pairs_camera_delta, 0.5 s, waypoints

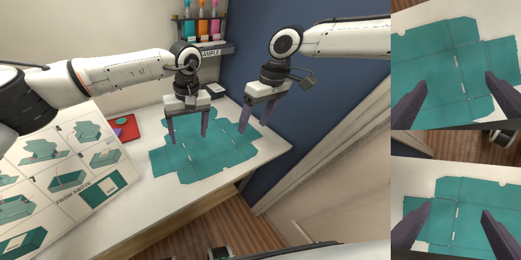R 209 -16 478, 0 72 69, -92 28 -29, 88. L -24 24 474, 0 72 70, -95 20 -22, 100. Base. Head -9 45. Camera 468, 0 -71 -70

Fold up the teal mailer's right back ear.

R: position x=-5 y=-58 z=+124 rotation rx=+0.9 ry=+0.0 rz=+0.0 grip=-88 | L: position x=+16 y=+57 z=+79 rotation rx=+0.6 ry=-4.0 rz=-4.5 | base forward=+0 left=+0 turn_left=+0.0
